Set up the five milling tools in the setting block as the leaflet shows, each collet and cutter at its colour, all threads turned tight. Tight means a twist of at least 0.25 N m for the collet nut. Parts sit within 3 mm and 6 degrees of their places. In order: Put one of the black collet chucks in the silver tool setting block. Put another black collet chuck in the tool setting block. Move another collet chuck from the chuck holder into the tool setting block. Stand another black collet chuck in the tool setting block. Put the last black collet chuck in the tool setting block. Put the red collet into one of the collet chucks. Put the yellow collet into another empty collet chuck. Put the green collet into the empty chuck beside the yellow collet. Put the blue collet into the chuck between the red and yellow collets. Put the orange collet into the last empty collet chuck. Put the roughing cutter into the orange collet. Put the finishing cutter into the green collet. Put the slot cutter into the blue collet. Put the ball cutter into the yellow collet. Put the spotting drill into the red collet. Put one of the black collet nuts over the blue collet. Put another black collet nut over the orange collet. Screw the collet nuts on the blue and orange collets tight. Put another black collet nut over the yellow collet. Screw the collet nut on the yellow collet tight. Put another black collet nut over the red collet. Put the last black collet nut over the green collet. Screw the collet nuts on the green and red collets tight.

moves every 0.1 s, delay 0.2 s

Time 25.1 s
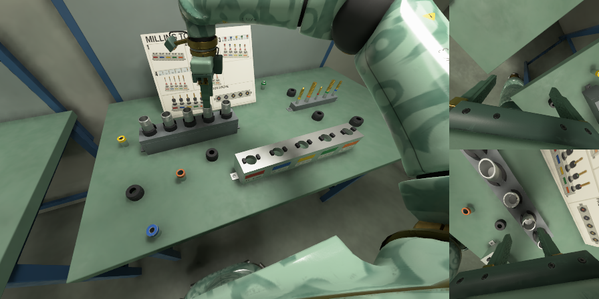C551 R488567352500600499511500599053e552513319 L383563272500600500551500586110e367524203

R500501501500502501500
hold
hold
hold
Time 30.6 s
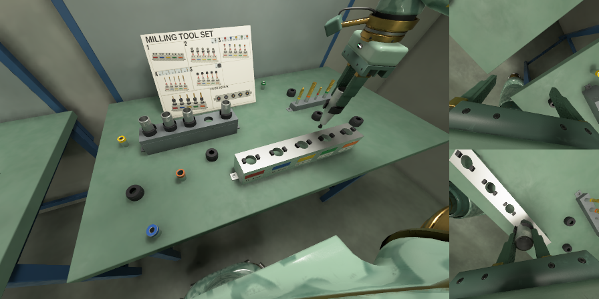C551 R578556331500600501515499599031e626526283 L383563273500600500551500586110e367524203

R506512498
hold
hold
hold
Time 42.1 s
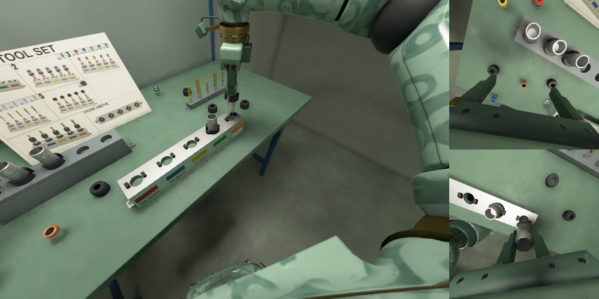C551 R507561356500600501516499599031e568512318 L383562272500600500551500586110e367524203

R501498499
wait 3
R501507498
R501516498500499500500
R501527498
R501531498
R501529498
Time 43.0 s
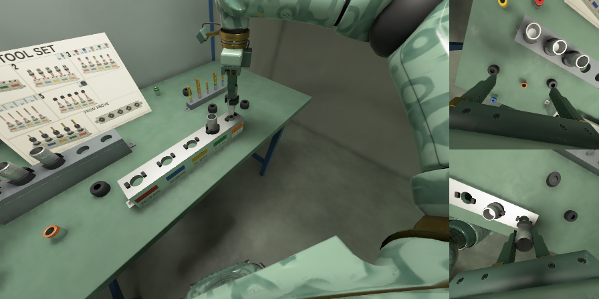C551 R507566356500600501516499599031e570515319 L383563272500600500551500586110e367524203

R501521498
R500515499
R500511499
hold
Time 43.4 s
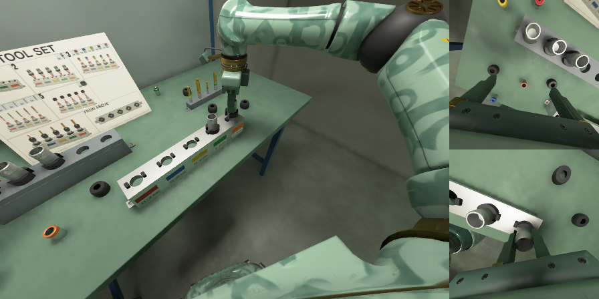C551 R507578356500600501516499599031e571521321 L383562272500600500551500586110e367524203

hold
R501500498
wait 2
R501501498499500500518
hold
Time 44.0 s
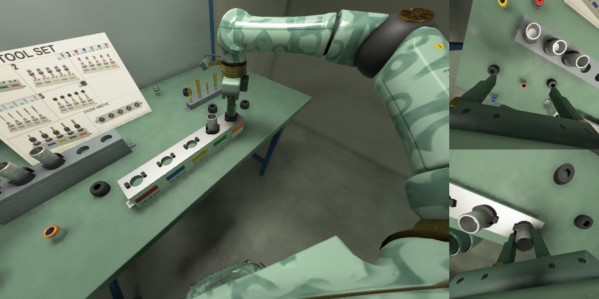C551 R507580356500600501516499599031e571522321 L383563272500600500551500586110e367524203

hold
hold
R500500500
hold
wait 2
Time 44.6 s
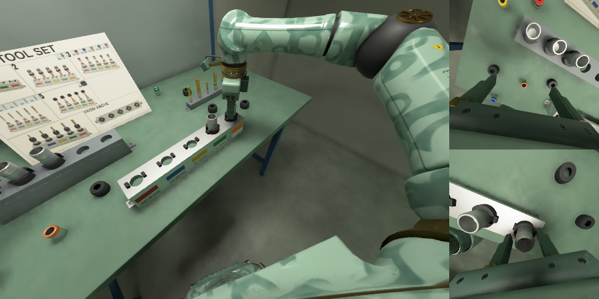C551 R507581356500600500516500599049e571523321 L383563272500600500551500586110e367524203

R500488499 L493501503500497500460
R501475499 L485504507500493500460
R505461499501502500500 L474507511500489500460
R511454496500504500500 L467508515500485500479
R526459491500508500500e521472487 L464509516500483500500
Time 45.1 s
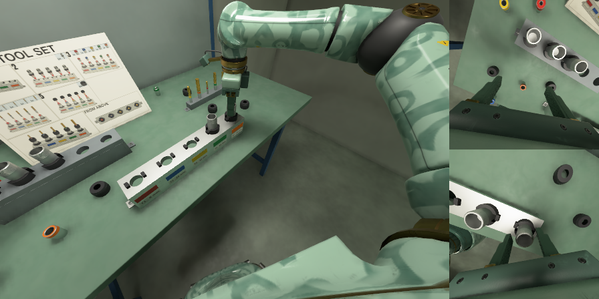C551 R507574355500600500516500599049e571518320 L379564275500600500545500589070e367524205

R540470486500513499500 L464509516500484501500
R549478483500516499500 L471506513500487501500
R552483482499518500500 L480504510501491501500
R552485482499518500500 L489502505501495501500
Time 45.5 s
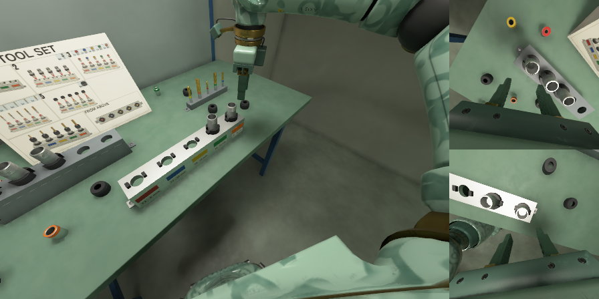C551 R519559351500600501530499595049e585509313 L364568282501600499523501597053e367523211

R552485482499518500500
R553485481499518499500
R553486481499517499500
R552486482499517499500
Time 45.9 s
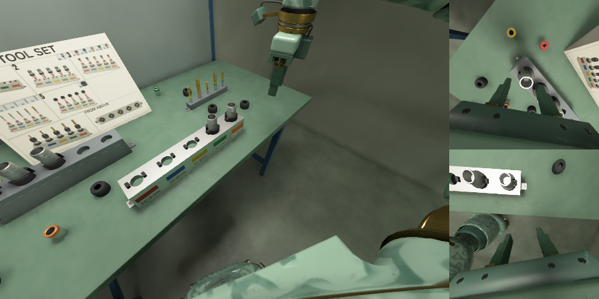C551 R541552344499600502554499584049e604507302 L360569284500600500517500599053e367523212

R549486483499517499500e532514474
R540489486499514499500
R529493490499510499500
R516496494
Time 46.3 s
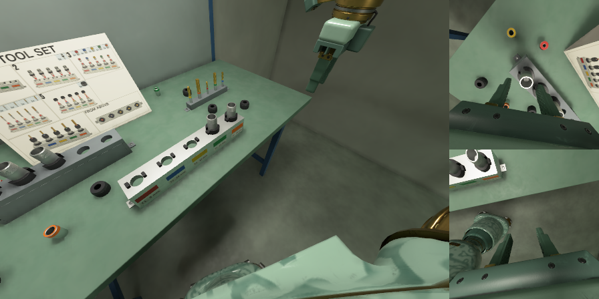C551 R562546336499600502572500569049e617512291 L360569284500600500517500599053e367523212

R506498497499502499500
L500500500
R500500500
hold
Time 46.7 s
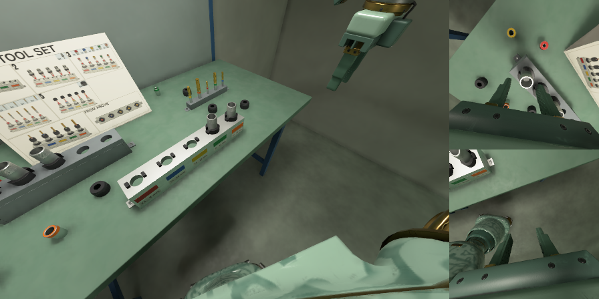C551 R568545334499600501577500564049e619513288 L360568284500600500517500599053e367523212

hold
hold
L501499500
hold
hold
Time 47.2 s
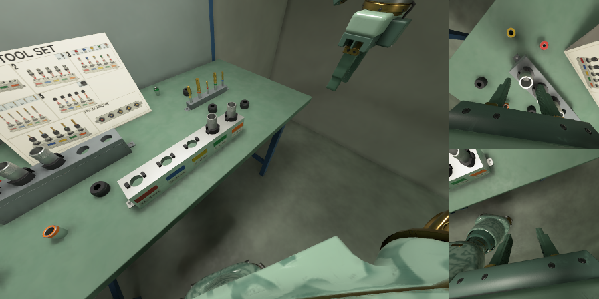C551 R568545334500600501577500564049e619513289 L360568284500600500517500599053e367523212

hold
L501506501
L501512502
L501518502
L501521501
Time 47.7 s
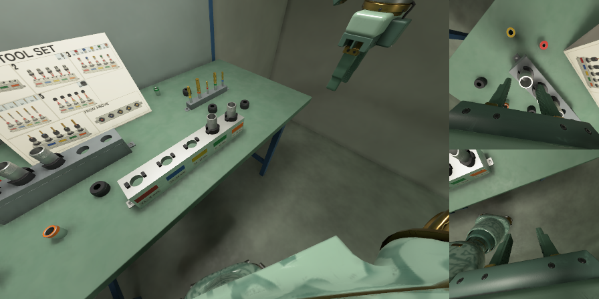C551 R568545334500600501577500564049e619513289 L361570284500600500517500599053e367524212

L500520500
L500515500
L500508500
L500502500501500501500
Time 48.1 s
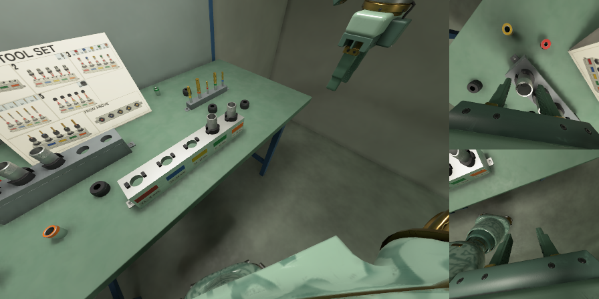C551 R568545334500600501577500564049e619513289 L361579285500600500517500599053e367527212

hold
hold
hold
L500499499500500500460
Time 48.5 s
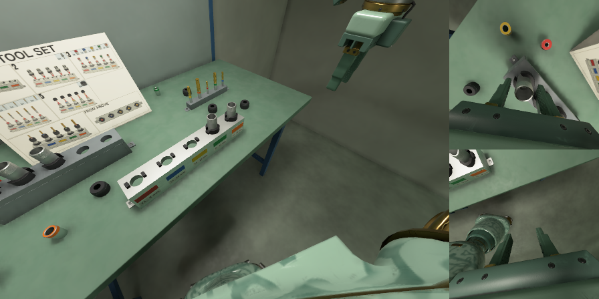C551 R568545334500600501577500564049e619513289 L361580285499600501517500599053e367527212

L500499499500500500460
L500500499500500500469
hold
hold
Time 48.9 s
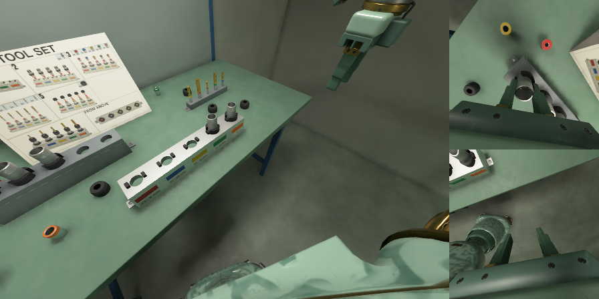C551 R568545334500600501577500564049e619513289 L361580285499600501517500599031e367527212

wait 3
L501489500
L501476500
L501459501
L505450500
L522458503500500500500
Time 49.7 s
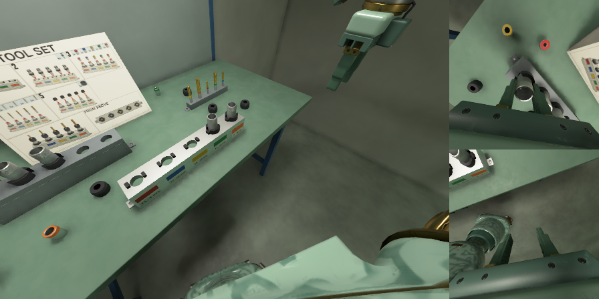C551 R568545334500600501577500564049e619513288 L361571285499600500517500599031e367524212

L541473505
L552486506
L556491506e503492510
L557494506e504491514
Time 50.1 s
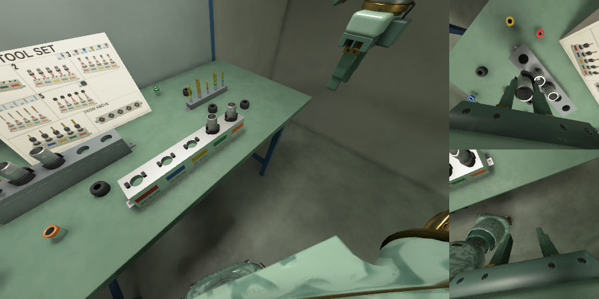C551 R568545334500600501577500564049e619513288 L375559286499600500517500599031e368519215

L557494506500500499500e505491518
L557495506
L557495505
L557494505
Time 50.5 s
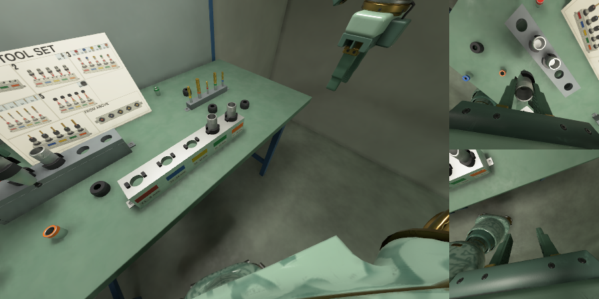C551 R568545335500600501577500564049e619513289 L399558289499600500517500599031e371516223

L557494506
L557495506
L556495506
L556497506
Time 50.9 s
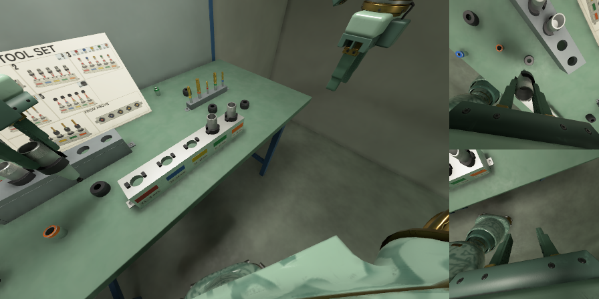C551 R568545334500600501577500564049e619513289 L423556291499600500517500599031e376512236

L552500505
L537509503
L519515501
L507512500
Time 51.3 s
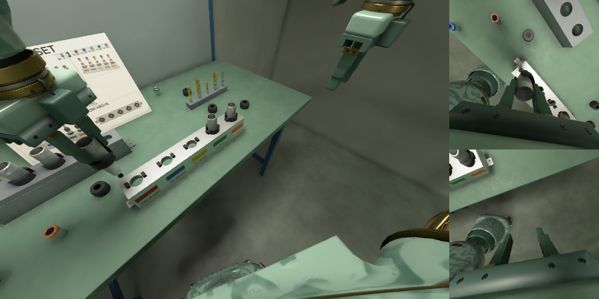C551 R568545334500600501577500564049e619513288 L443558293499600500517500598031e384511250

hold
hold
hold
hold
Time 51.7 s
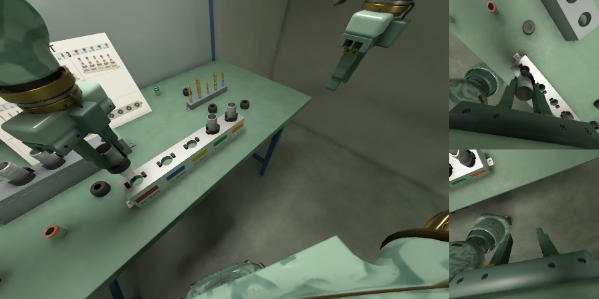C551 R568545334500600501577500564049e619513289 L445561293500600500517500598031e385513252

hold
hold
L500507500
L500517500
L500527500
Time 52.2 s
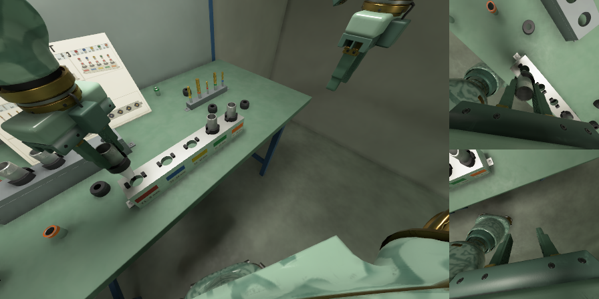C551 R568545335500600501577500564049e619513289 L445562293500600500517500598031e385514252

L501531500
L501528499
L500521499
L500515499
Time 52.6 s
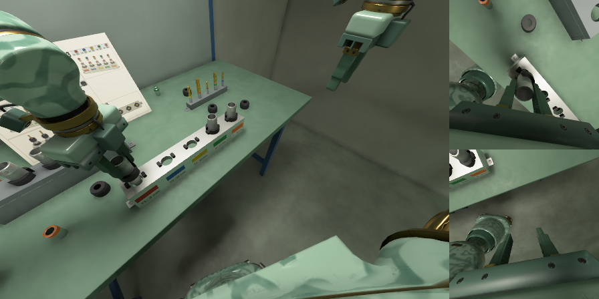C551 R568545334500600501577500564049e619513288 L445575294500600500517500599031e384521254

L500511499501500500500
L500506499
hold
L500500499
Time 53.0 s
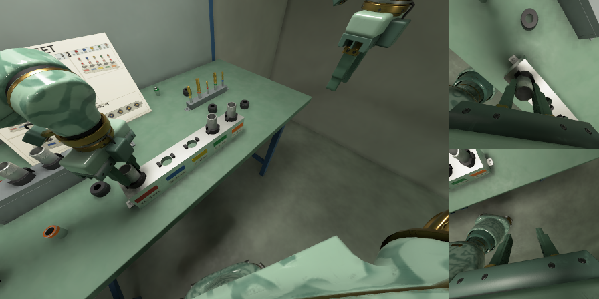C551 R568545335500600501577500564049e619513289 L445580294500600501517499599031e383524254

hold
hold
L500501499500500499518
hold
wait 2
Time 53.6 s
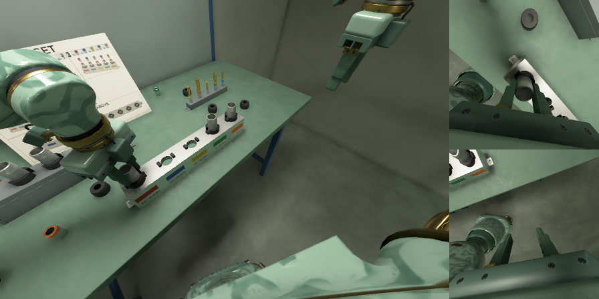C551 R568545335500600501577500564049e619513289 L445581294500600500517499599049e383524254

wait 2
L500490500
L499479500
L496465500
L490459500
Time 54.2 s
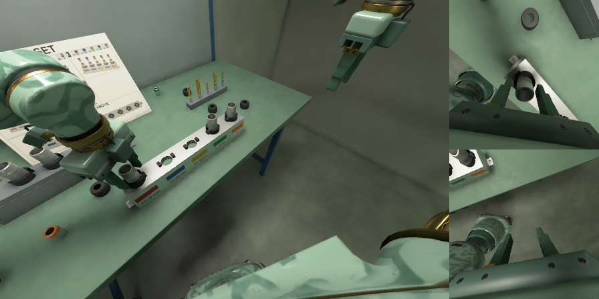C551 R568545334500600501577500564049e619513289 L445578294500600501517499598049e383522254

L475468500
L459483501500500500504
L450496501
L448502501
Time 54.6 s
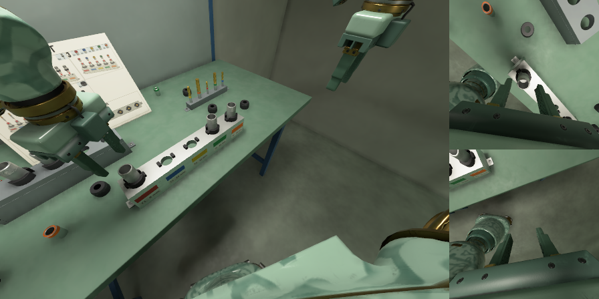C551 R568545335500600501577500564049e619513289 L437564294501600501517499599050e379516246

L448504501
L448504501
L448504501
L447505501
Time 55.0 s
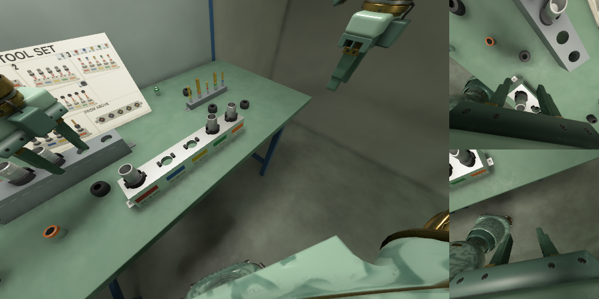C551 R568545335500600501577500564049e619513289 L415565295501600501517499599053e373518233

L447505501
L448505501
L449505501
L451505501500500502500
